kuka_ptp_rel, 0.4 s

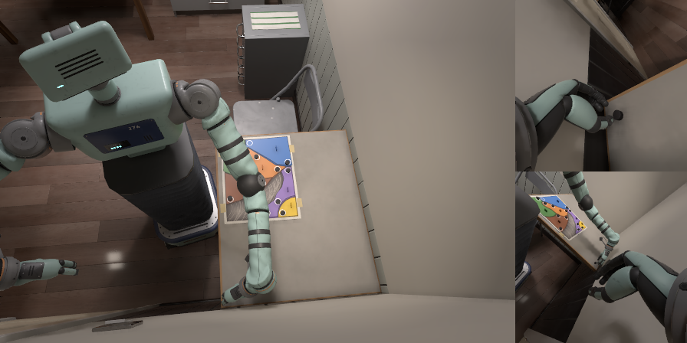R joints 65 77 -34 114 141 -90 6, 401 -198 359, 0 1 -100, 27 96 1, 15, tips 13 25 105, 18 53 105, 3 54 105. L joints 50 25 -24 51 97 -83 -48, 587 165 41, 10 0 -100, -19 98 -2, 18, tips 13 -26 103, 20 -55 104, 5 -57 105. Torso joints 329. Base. Camera 572 207 1137, -33 15 -93, 30 95 4

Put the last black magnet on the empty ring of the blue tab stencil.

R: GRIP(15.3)
L: GRIP(27.3)
L: SET_thumb({thumb_x 0.0, thumb_y 2.7, thumb_z 0.2})
L: SET_index({index_x 0.0, index_y -1.6, index_z 0.6})
